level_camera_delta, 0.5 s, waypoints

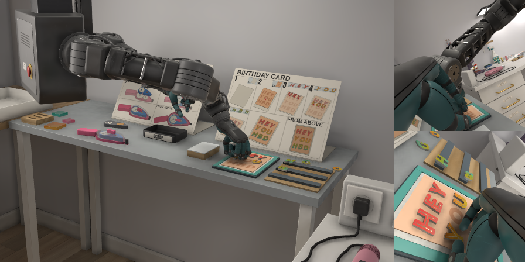R 151 565 1508, 0 100 0, 76 0 -66, 9, tips 17 30 106, 18 64 108, 7 44 73, -10 40 66. L -33 433 1630, 25 74 -63, -58 64 51, 12, tips 15 -28 125, 15 -66 126, 6 -44 74, -10 -40 66. Base. Camera 1435, 1 30 96, 100 -3 0

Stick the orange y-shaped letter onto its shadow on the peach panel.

R513493498494500493501t500500500i500500500m500500500r500500500 L500500500500500500499t500500500i500500500m500500500r500500500
